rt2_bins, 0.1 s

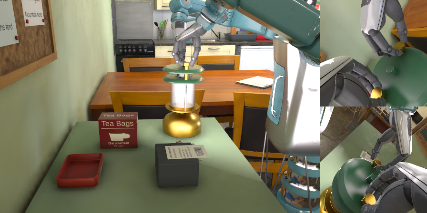R 487 -82 286, 0 -3 -100, -10 99 -3, 17, tips 15 32 124, 24 64 125, 6 64 125. L 446 29 285, -1 0 -100, -99 17 1, 17, tips 16 -31 124, 24 -63 126, 6 -64 125. Base. Camera 312 959 441, 23 -92 -32, -97 -24 0

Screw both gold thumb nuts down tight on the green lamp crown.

0 128 128 128 128 128 92 250 128 128 128 128 128 128 128 128 128 128 128 128 128 128 92 250 128 128 128 128 128 128 128 128 128 128 128 128
